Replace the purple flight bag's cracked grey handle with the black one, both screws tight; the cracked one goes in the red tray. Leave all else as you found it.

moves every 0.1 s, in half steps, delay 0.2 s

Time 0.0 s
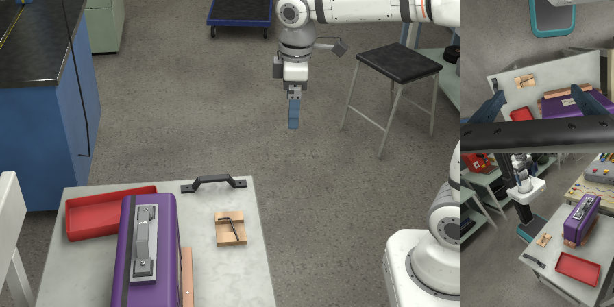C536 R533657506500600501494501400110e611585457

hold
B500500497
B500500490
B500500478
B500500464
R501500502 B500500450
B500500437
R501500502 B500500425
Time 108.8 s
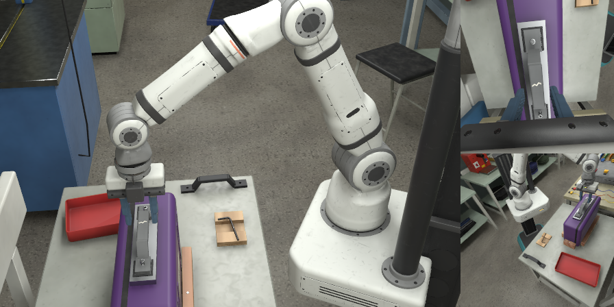C536 R453697464500600499600500509042e532595489

hold
R500514500
R500528500
R500538500
R500534500
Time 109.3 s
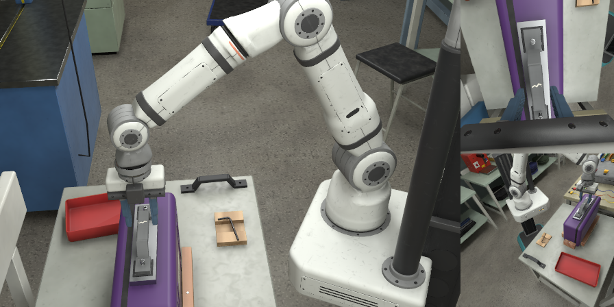C536 R453699464500600500600500509042e530596488

R501520502
hold
R500500500
R500500500501500502472
hold
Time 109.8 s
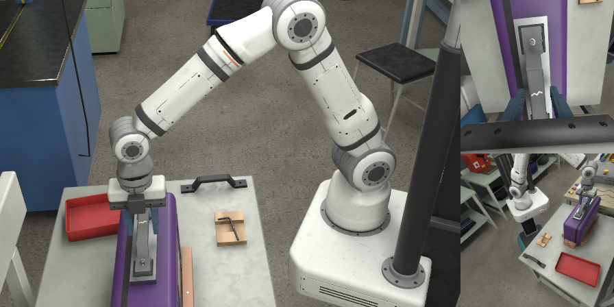C536 R453704465500600500600500509042e528597488

R500498500500500500500
hold
R500500500
hold
hold
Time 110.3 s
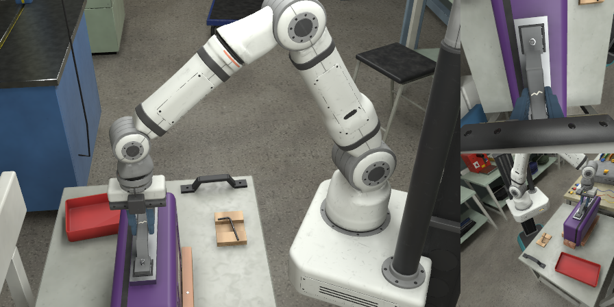C536 R453704465500600500600500509023e528597488

hold
R500498500
R500496500
R500492500
R500490500
R500490500
R500490500
R500492500
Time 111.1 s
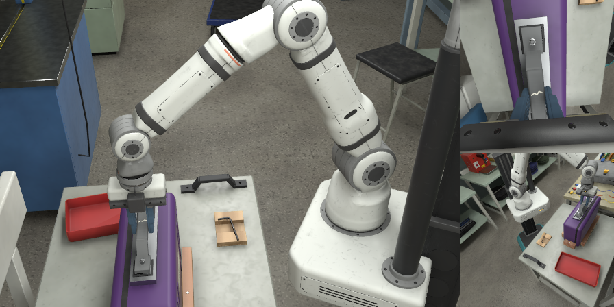C536 R453702465500600500600500509023e529597488

R500494500
hold
hold
hold
R500494503500502500500
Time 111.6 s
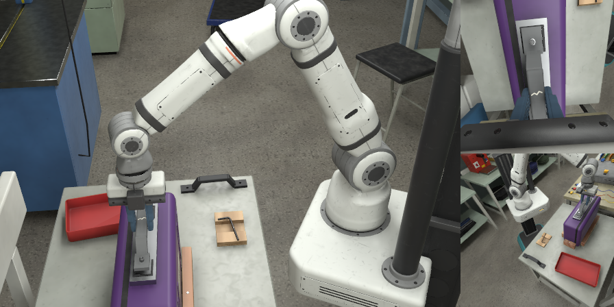C536 R453701465500600500600500509023e529596488

R496486508500504500500
R486480528500512500500
R474480552500524500500
R462486579500536500500
R453494596500544500500
R446498607500548500500
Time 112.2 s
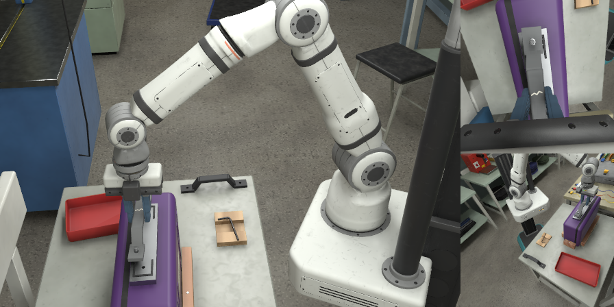C536 R449698472500600500600500497023e529596492

R446500611500550500500
R448500610503550500500
R447504608503550500500
R449514604501550502500
R451530600500550500500
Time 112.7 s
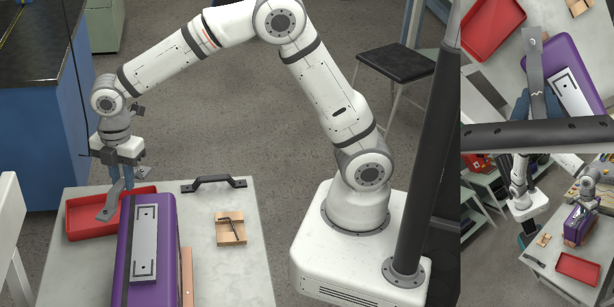C536 R436697500500600500589500455023e519601502

R454548595500548500500
R455562590500548500500
R458572587501550502500
R460572586501550502500
R460570583503548500500
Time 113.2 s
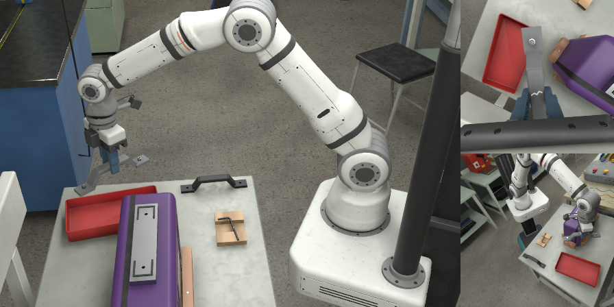C536 R423710527500600499557499418023e506613513

R463566576500544500500
R471552557500534500500
R482532539501522502500
R492512519501510502500
R499504506
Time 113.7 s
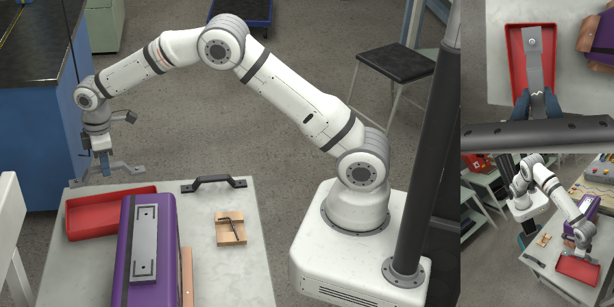C536 R415725544500600500526500404023e495626523

hold
R500498497
hold
hold
hold
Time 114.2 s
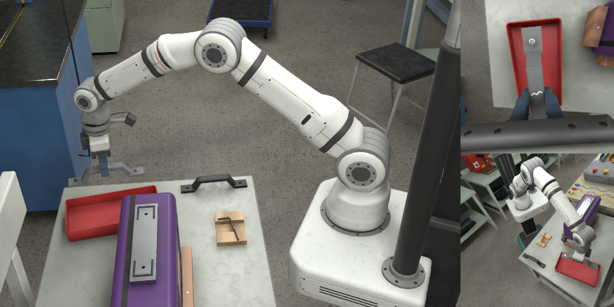C536 R414726545500600500525500403023e495627523

hold
R502498499
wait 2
R500498500
R500504500
R500514500
R500534500
R500552500
R502568499
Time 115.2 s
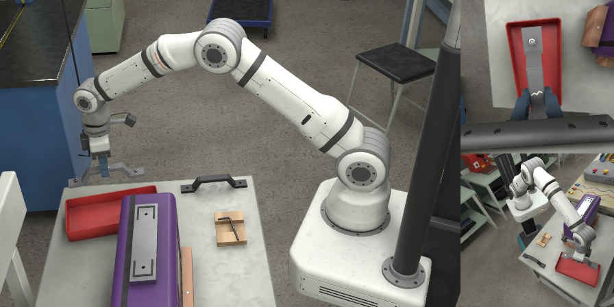C536 R414727545500600500525500403023e494628523

R503576500
R501578502
R498578501
R500570500
R502560499
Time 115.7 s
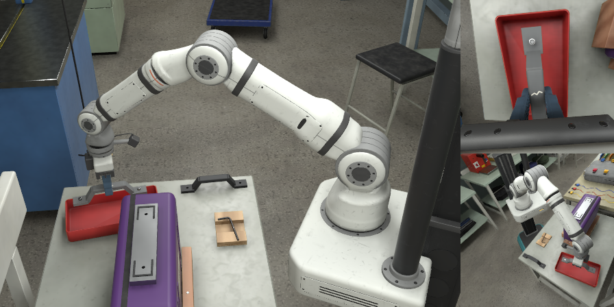C536 R414746545500600500525500403023e488638525

R503544500
R500526500
R500512500502502499500
hold
R502500499500500500500
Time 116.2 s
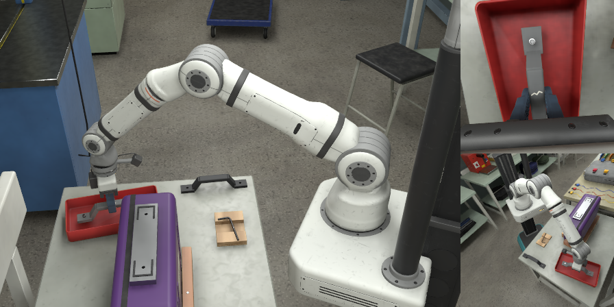C536 R414758545500600500525500403023e485644526

hold
hold
R500500500
R500504500
R500506500
